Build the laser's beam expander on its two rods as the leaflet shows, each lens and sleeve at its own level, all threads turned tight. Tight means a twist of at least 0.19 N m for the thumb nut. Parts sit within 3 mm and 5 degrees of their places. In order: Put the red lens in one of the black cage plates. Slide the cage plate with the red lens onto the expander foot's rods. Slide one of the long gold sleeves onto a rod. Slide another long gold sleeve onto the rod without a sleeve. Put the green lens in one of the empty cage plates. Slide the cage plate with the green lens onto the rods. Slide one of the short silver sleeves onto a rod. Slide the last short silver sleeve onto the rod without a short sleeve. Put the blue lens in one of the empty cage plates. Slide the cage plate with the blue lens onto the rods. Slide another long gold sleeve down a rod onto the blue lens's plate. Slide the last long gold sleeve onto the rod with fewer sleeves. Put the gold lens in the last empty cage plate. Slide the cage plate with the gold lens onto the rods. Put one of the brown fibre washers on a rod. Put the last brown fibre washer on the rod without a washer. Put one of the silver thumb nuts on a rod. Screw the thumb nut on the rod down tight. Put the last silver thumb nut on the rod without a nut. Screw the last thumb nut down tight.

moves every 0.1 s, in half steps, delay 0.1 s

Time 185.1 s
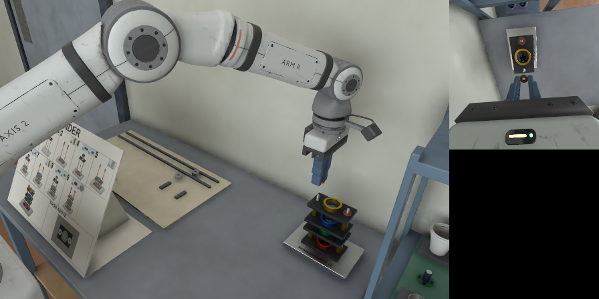C530 R554609407500600500434500425016e472526371

R498536500
R498542500
R500532500
R500524500
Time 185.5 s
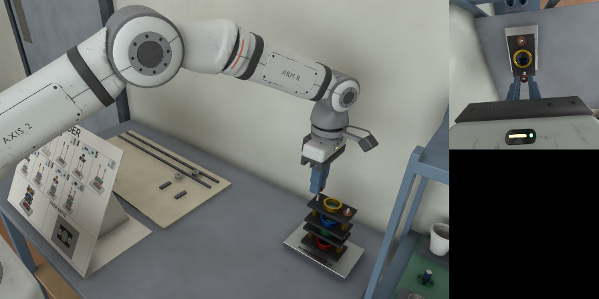C530 R554616407500600500434500425016e473528371

R500516500
R500508500
hold
hold
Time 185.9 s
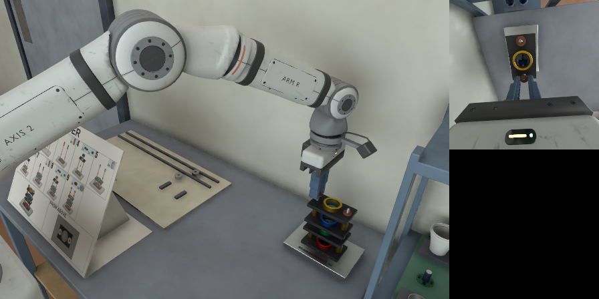C530 R554618407500600500434500425016e474530372

R498512500
R498520500
R498518500
hold
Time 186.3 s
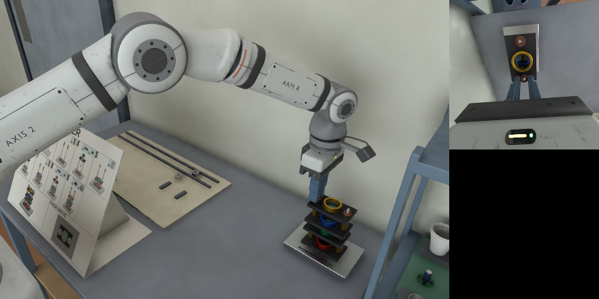C530 R554621407500600500434500425016e474530372

hold
hold
R500500500500500500511
hold
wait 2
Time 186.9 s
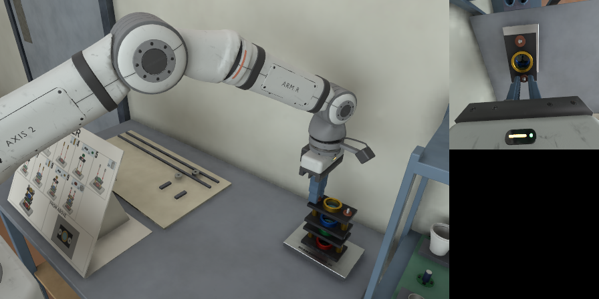C530 R554621407500600500434500425019e474531372

hold
hold
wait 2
R483486516
R465476531500498500500
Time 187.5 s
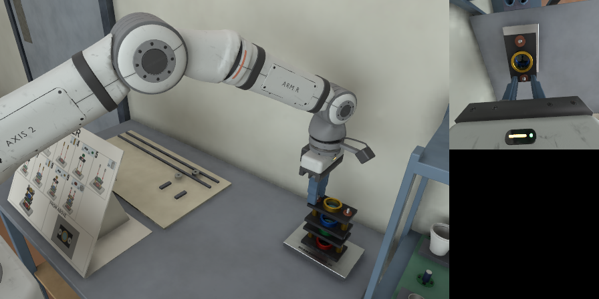C530 R554621407500600500434500425027e474531372

R440480549500488500500
R424496559500478500500
R417512564500472500500
R413522563500468500500
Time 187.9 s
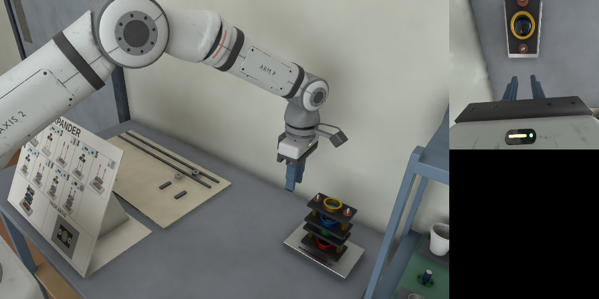C530 R540619418501600500442500418027e467523376

R413528561500466500500
R415530561500464502509
R415530561500464502500
R413530561502466500500
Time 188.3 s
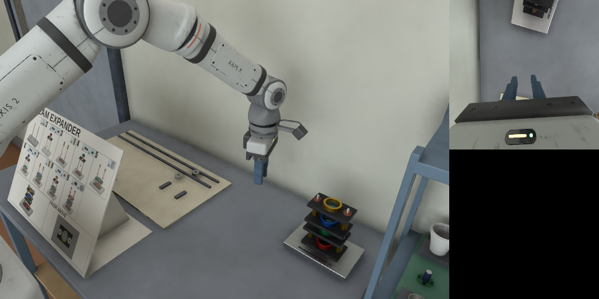C530 R522625431500600500465500406033e459518384

R413528561502466500500
R415528561500466500500
R415530563500464500500
R415530563500464502500
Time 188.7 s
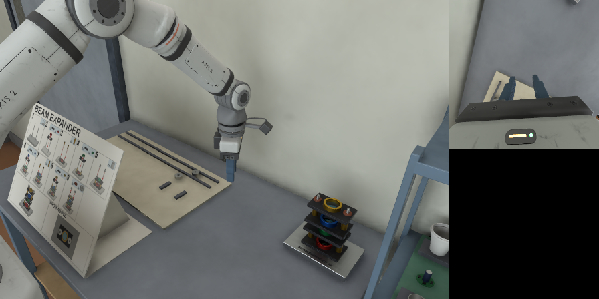C530 R506631443501600500487500401036e451517392

R413530561500466502500
R415530561500466500500
R415530561500466500500
R415528561502466500500
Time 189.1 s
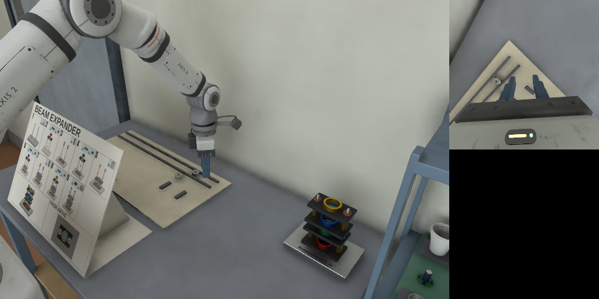C530 R485638458501600500516500401036e443519401

R416528559502466500500
R420530556500468502500
R440532543500476502500
R465532527500484500500
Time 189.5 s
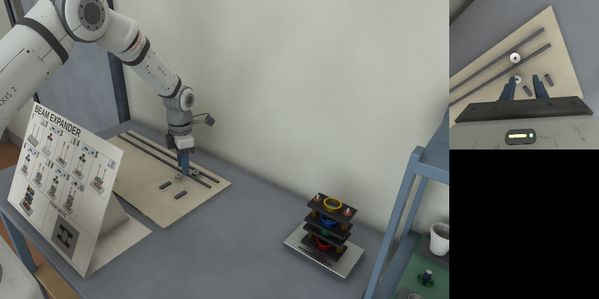C530 R468644470500600500539500408036e435522410

R486520510
R496508501
hold
hold
